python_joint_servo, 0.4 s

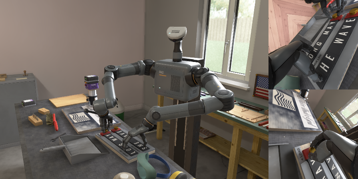R joints 80 41 -88 79 107 -106 -154, 539 -181 54, 1 -1 -100, -89 -46 0, 19, tips 17 28 123, 25 63 125, 6 64 124, -13 40 61. L joints 57 62 -68 101 -115 41 -160, 543 79 45, 3 -1 -100, -80 61 -3, 96, tips 17 9 122, 29 -106 123, 6 -107 125, -18 -107 121. Torso joints 727. Base. Camera 1368 845 674, -70 -66 -27, -69 73 1
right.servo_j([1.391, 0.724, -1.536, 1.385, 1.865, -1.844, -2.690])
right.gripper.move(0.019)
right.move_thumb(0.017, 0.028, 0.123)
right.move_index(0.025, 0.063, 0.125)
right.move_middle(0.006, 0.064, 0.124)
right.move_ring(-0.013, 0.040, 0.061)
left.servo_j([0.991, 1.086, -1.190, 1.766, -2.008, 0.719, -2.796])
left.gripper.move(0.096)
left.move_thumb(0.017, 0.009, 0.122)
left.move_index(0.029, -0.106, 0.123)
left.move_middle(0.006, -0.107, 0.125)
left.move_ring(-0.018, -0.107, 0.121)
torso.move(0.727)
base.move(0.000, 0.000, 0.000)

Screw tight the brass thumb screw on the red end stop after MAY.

right.servo_j([1.320, 0.846, -1.425, 1.304, 2.156, -1.637, -2.084])
right.gripper.move(0.004)
right.move_thumb(0.018, 0.039, 0.121)
right.move_index(0.024, 0.057, 0.123)
right.move_middle(0.006, 0.060, 0.122)
right.move_ring(-0.013, 0.041, 0.058)
left.servo_j([0.996, 1.076, -1.198, 1.748, -1.987, 0.737, -2.813])
left.move_thumb(0.017, 0.013, 0.122)
left.move_middle(0.006, -0.106, 0.125)
torso.move(0.723)
